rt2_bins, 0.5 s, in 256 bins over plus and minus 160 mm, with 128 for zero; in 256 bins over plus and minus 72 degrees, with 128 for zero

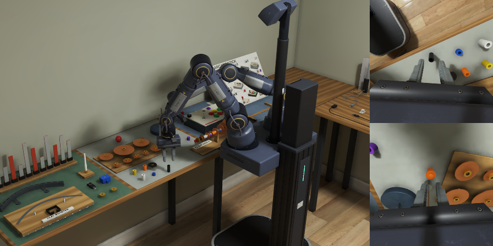R 479 294 74, 27 7 -96, -25 97 0, 19. L 254 467 77, 0 0 -100, 50 87 0, 32. Base. Camera -1454 1953 1372, 66 -61 -44, -68 -73 0

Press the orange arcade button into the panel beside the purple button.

0 128 127 120 128 128 128 211 129 127 121 128 128 128 181 128 128 128
